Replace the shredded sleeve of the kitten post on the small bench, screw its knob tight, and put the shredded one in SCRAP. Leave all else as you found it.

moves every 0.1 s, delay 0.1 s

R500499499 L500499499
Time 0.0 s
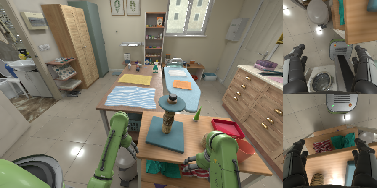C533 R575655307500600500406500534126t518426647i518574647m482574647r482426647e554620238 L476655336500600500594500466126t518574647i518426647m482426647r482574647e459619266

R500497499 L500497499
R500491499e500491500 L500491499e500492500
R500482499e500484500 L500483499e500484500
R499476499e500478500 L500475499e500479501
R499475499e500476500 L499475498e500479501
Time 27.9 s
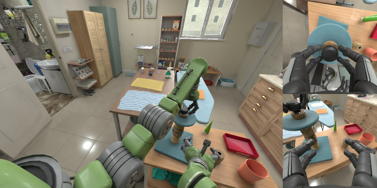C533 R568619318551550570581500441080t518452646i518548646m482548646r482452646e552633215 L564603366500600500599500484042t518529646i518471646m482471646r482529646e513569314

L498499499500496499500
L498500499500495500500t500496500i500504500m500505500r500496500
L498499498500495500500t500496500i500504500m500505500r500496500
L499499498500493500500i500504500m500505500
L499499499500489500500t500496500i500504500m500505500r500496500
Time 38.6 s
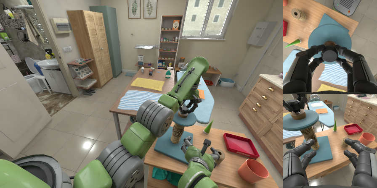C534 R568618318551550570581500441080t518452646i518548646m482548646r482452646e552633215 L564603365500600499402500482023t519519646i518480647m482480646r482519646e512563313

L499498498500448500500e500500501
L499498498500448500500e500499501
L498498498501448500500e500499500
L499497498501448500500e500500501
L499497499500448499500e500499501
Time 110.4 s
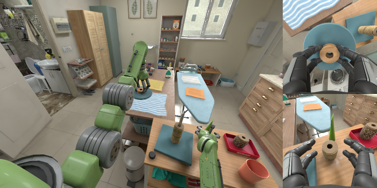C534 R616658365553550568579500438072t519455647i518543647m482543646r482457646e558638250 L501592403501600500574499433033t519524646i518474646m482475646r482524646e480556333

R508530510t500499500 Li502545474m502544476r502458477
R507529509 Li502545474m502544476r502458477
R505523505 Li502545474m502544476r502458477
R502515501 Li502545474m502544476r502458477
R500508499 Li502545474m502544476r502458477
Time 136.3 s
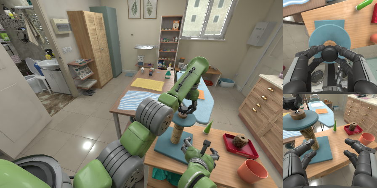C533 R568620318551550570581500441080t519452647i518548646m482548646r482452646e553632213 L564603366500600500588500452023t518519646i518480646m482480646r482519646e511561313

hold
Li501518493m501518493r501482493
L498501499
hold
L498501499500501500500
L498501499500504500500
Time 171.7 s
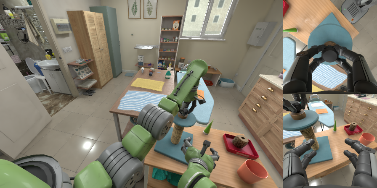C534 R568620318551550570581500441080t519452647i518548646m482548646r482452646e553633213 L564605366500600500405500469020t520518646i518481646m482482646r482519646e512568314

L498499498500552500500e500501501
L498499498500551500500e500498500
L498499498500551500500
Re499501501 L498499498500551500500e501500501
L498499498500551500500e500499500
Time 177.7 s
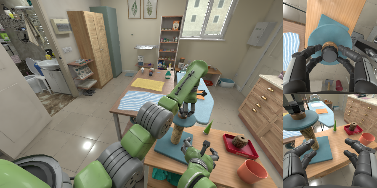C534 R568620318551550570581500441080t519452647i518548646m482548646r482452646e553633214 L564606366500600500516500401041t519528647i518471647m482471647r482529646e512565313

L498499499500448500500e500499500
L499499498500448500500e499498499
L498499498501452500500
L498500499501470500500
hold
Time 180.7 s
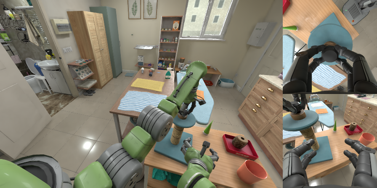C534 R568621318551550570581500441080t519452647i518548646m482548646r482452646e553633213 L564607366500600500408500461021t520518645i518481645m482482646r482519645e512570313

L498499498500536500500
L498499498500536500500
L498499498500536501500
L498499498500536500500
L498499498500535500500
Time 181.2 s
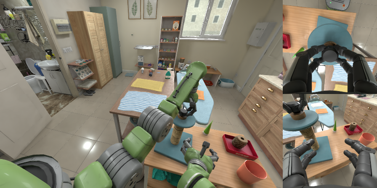C534 R568622318551550570581500441080t519452647i518548646m482548646r482452646e553633213 L564608366500600500405500533021t520518645i518481645m482482646r482520645e513572314

L498499498500527500500
L498499498500519500500
L498499498500514500500
L498499498500498500500
Lt497471485i501543474m501540475r501458474
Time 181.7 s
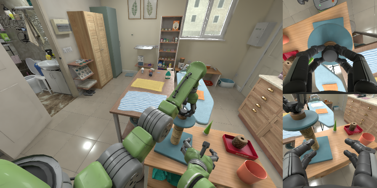C534 R568622318551550570581500441080t519452647i518548646m482548646r482452646e553633213 L564608366500600499419500558021t521518645i518481646m482483645r482520645e513572314

Li501543474m501540474r501458474
Li501542474m501541474r501458474
hold
L498499498500502500500i501543474m501541474r501458474
L498499498500507500500i501543474m501541474r501458474
L498499498501514500500i501543474m501541474r501458474
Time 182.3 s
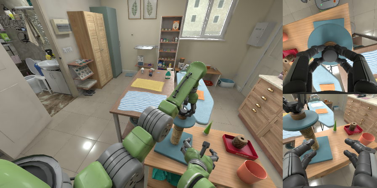C534 R568622318551550570581500441080t519452647i518548646m482548646r482452646e553633213 L564608366500600499417500555021t520518645i518481646m482482645r482519645e513572314

L498499498501520499500i501543474m501541475r501458474
L497499498500523500500
L497499498500493500500e501499501
hold
L498499498
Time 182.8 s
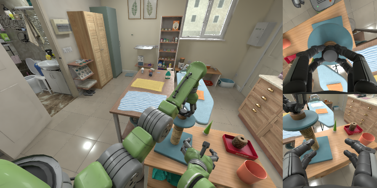C534 R568622318551550570581500441080t519452647i518548646m482548646r482452646e553633213 L564608365500600500422500562020t520518645i518482646m482483645r482519645e513572314

Lt498470483i500542474m500541473r500459475
hold
L498499498500500500500
L498499498500502500500
L498499498500503500500
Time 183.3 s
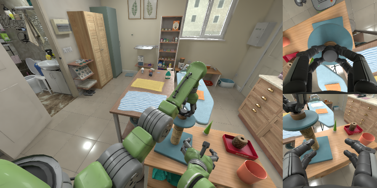C534 R568622318551550570581500441080t519452647i518548646m482548646r482452646e553633213 L564608365500600500423500563021t520518645i518482646m482483646r482519645e513572314

L498499498501503500500
L498499498501504500500
L498499498500504500500
L498499498500504500500e499497500
L498499498500505500500e499497500
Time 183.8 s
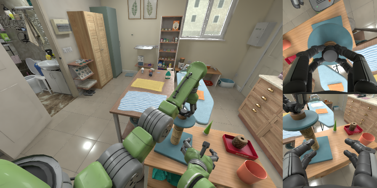C534 R568622318551550570581500441080t519452647i518548646m482548646r482452646e553633213 L564608365500600500426500568021t521518645i518481646m482483645r482519645e513573314

L497499498500505499500e499499500
L497499498500505499500t497470484m499540475
L497499498500505500500
hold
hold
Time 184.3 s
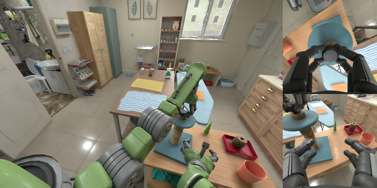C534 R568623318551550570581500441080t519452647i518548646m482548646r482452646e553634212 L564608365500600500430500572021t522518645i518481646m482484645r482519645e512572314

L497499498500501500500t497470484m500539475
Re499501501 L497499498500499500500t498477489i500534482m500530483r500467483e499496500
Re499502502 L497499498501498499500t496495498i500511495m500508496r500489496e498495499
L497499498501497499500t496510501i500492501m500489501r500508501
L497499498500496500500t496512501i500488501m500486501r500511501
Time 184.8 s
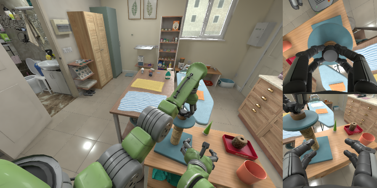C534 R568623318551550570581500441080t519452647i518548646m482548646r482452646e553634212 L564608365500600500428500569023t521520645i518480646m482482645r482521646e512570313

L498499499500497500500t498512501i500488501m500486501r500511501
Lt499506501i500492501m500491501
L498499499500499500500t500501500i500498500m500498500r500502500
L498499499t500499500m500501500r500499500
Li500501500
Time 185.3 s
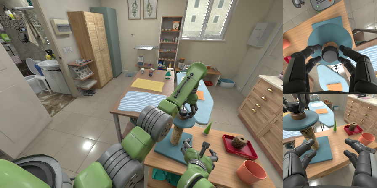C533 R568622318551550570581500441080t519452647i518548646m482548646r482452646e553634213 L564608366500600500424500566047t518531646i518469647m482469646r482532647e512570313

Re498507506 L499498499t500503500i500497500m500497500r500503500
L498493499t500509500i500491500m500491500r500509500
L498486498t500511500i500489500m500488500r500512500
L498476499m500491500r500509500
L496473500
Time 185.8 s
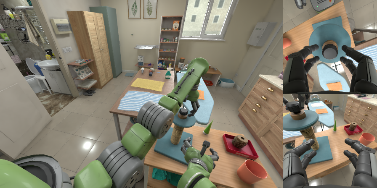C534 R568621318551550570581500441080t519452647i518548646m482548646r482452646e553634214 L564602366500600500424500566064t518540646i518461647m482460647r482540647e512565313

L492477504i500498500
L486486509
L477494517
L469498524
L463501527
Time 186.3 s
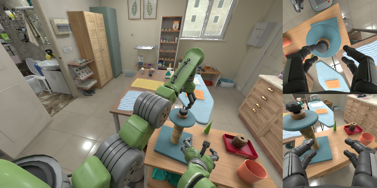C533 R568621319551550570581500441080t519452647i518548646m482548646r482452646e552634214 L557594372500600500425500566068t518542646i518458647m482458646r482542647e509557316

L460501528
L458501526e481507517
L460500524
L466501519
L474500513
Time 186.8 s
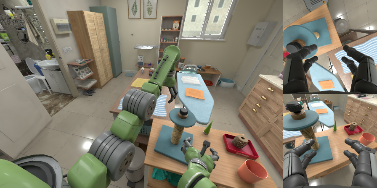C534 R568620318551550570581500441080t519452647i518548646m482548646r482452646e553634214 L537594387500600500425500566068t518542646i518458647m482458646r482542647e500558324

L483501507
L490500503
hold
L499499499
hold
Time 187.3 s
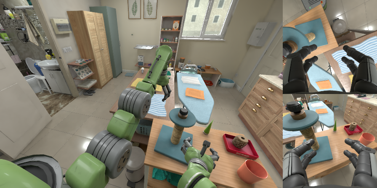C534 R568620318551550570581500441080t519452647i518548646m482548646r482452646e553634214 L530595391500600500425500566068t518542646i518458647m482458646r482542647e495559327

hold
hold
hold
hold
hold
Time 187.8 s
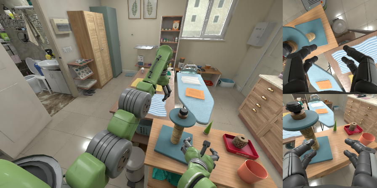C534 R568620318551550570581500441080t519452647i518548646m482548646r482452646e553634214 L530595391500600500425500566068t518542646i518458647m482458646r482542647e495559327

hold
hold
hold
hold
hold
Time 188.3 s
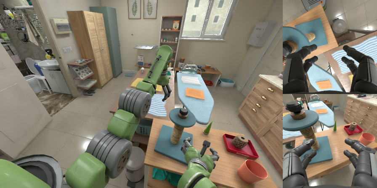C534 R568620318551550570581500441080t519452647i518548646m482548646r482452646e553634214 L530595391500600500425500566068t518542646i518458647m482458646r482542647e495559327

done
